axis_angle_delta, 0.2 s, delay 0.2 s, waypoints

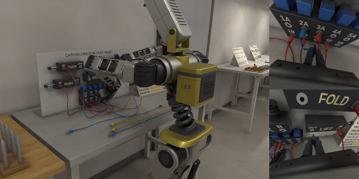R 603 -113 196, 71 -24 -67, 0 -94 34, 13. L 601 30 53, 71 1 -70, 1 -100 0, 12. Base. Camera -539 887 526, 67 -69 -27, -72 -70 2

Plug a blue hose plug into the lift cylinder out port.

right position: 2.7 0.1 -0.1; gripper: 0.0
left position: 2.8 0.0 0.0; rotation: -0.20 0.19 0.96 0.4; gripper: 0.0
base: 0.0 0.0 0.0
